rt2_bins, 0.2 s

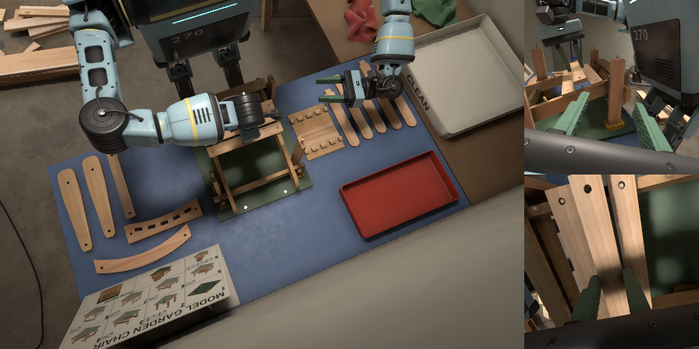R 378 5 172, -27 0 -96, 96 1 -27, 31. L 352 276 173, -35 -94 -2, -92 34 -19, 60. Base. Camera 782 -126 1112, -25 13 -96, 38 93 3

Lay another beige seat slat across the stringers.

0 128 128 126 128 128 128 255 128 128 128 128 128 128 116 128 128 128
